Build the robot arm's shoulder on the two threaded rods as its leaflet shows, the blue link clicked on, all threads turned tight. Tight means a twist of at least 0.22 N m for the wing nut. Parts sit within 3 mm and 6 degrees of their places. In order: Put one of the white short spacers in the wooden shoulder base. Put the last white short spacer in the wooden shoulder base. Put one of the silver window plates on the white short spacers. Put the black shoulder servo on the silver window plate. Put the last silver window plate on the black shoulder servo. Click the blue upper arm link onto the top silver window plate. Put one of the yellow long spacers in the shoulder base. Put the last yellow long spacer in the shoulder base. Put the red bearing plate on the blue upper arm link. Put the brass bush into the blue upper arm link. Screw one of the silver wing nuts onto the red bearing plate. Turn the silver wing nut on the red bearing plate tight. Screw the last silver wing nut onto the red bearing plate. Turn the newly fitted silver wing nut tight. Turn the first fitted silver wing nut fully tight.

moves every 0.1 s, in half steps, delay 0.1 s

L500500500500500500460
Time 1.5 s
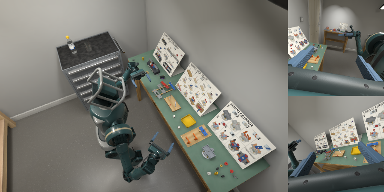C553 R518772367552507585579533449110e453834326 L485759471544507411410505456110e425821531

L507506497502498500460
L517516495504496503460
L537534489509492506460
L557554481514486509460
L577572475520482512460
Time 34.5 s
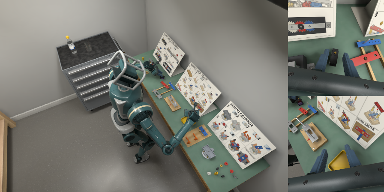C553 R576822449506570571600500492045e523819367 L527844573571571504505500400036e415817570

L500526500
L500516500
hold
hold
L500500500500500500464
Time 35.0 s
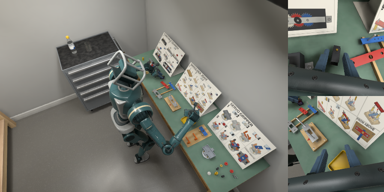C553 R576822449506571571600500492045e523819367 L527849573570571504505500400036e414819569

hold
hold
hold
hold
hold
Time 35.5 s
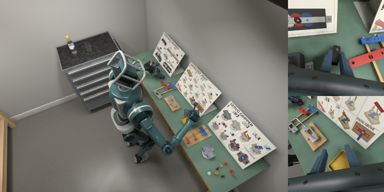C553 R576822449506571571600500492045e523819367 L527849573570571504505501400019e414819569

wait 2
L500490500
L499476497
L500460492500504500500
L504448480500508500500
L512434456500518500500
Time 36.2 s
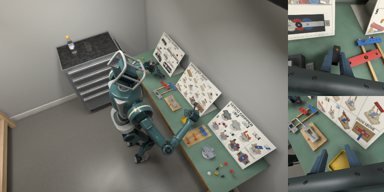C553 R576822449506571571600500492045e523819367 L527845572570571503504500400019e414818570

L519426426500530500500
L524430405500538500500
L525440393500542500500
L525448388500546500500
L526454384500548500500
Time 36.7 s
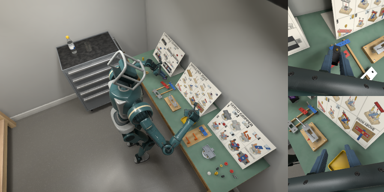C553 R576822449506571571600500492045e523819367 L533826549568571481473501404019e426815574

L527462381498548499500
L528468379498550499500
L525472380500550500500
L525478380500550500500e598504462
L525486380499550497500e594504454
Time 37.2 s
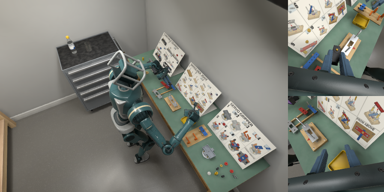C553 R576822449506571571600500492045e523819367 L540816517552571453433500426019e450816570

L524494384498548499500e587500450
L519506401500540500500
L515520421500532500500
L509544452500520500500
L506560481
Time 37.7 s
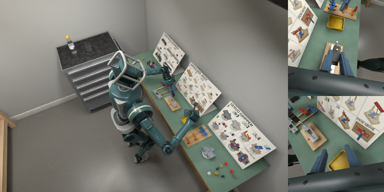C553 R576822449506571571600500492045e523819367 L546818490531571436410500456019e471816558

L501566496
L499562502
L499546502
L501528503
hold
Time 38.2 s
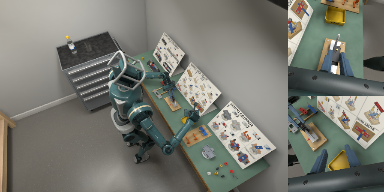C553 R576822449506571571600500492045e523819367 L546833489530571436410500457019e467822555

L500502500
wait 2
L500500500
hold
L501504498498500499500
L503508499
L503510499
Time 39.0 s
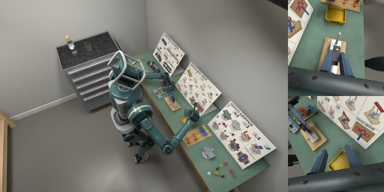C553 R576822449506571571600500492045e523819367 L546835489530570436410500457019e466822555

L503510499
L501510498
L501508498
L500508500
L500510500
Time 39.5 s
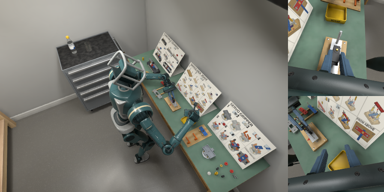C553 R576822449506571571600500492045e523819367 L547837489530570436410500457019e466823555

L500510500
L500510500
L499510502
L499510502
L500510500
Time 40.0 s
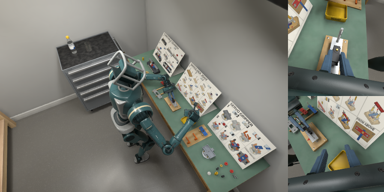C553 R576822449506571571600500492045e523819367 L547840489530570436410500457019e465824554

L500510500
L500510500
L502510501
L502510501
L500510500
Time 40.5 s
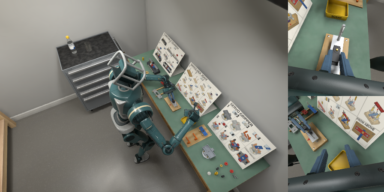C553 R576822449506571571600500492045e523819367 L547843489530570436410500457019e464825554

Le495508494
hold
hold
hold
L500502500500500500510
hold
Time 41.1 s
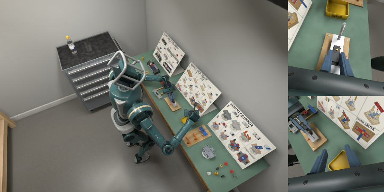C553 R576822449506570571600500492045e523819367 L547844489530570436410500457019e464826553

hold
hold
L500494500
L500484500
L500466500
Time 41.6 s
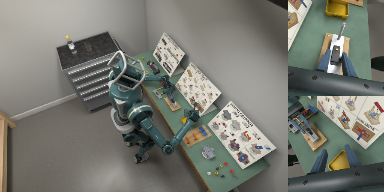C553 R576822449506571571600500492045e523819367 L547843489530570436410500457029e464826553

L500450500
L491436508500500500523
L473426519502498501500
L449438541506494502500
L424464562509492505500
